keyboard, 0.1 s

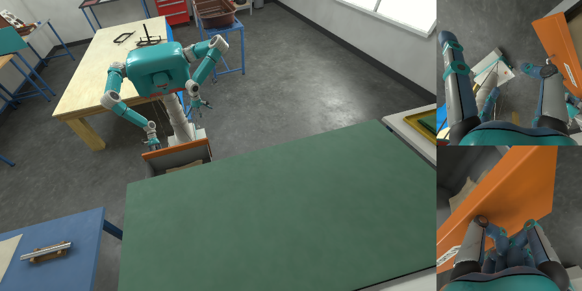R -570 1065 864, 18 66 -73, -24 75 62, 0, tips 0 -9 74, 10 0 60, 0 3 66, -10 0 60. L -244 889 1071, 0 100 0, 34 0 -94, 53, tips 0 34 123, 93 0 112, 0 -33 123, -92 0 112. Base. Camera 1190, -9 76 65, 99 12 0

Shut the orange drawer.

R> ring 2 0 0 B 2 0 0.0
